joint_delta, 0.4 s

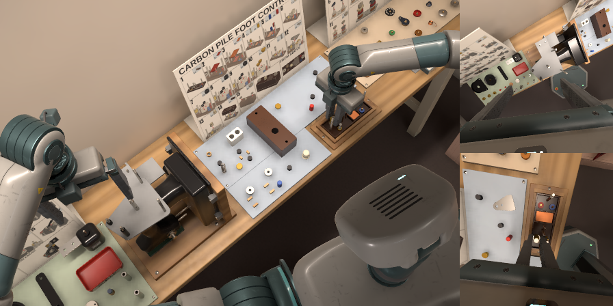R joints 83 40 -92 114 -97 86 -36, 542 -174 34, 0 0 -100, -94 -34 0, 19. L joints 163 73 -122 116 -55 115 -134, 361 451 400, 0 0 -100, 0 -100 0, 128. Torso joints 615. Base. Camera -54 238 1260, 44 -7 -90, -33 -94 -9

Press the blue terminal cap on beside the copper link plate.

R551502532512562543506500 L500500499501500500500500 B500500500
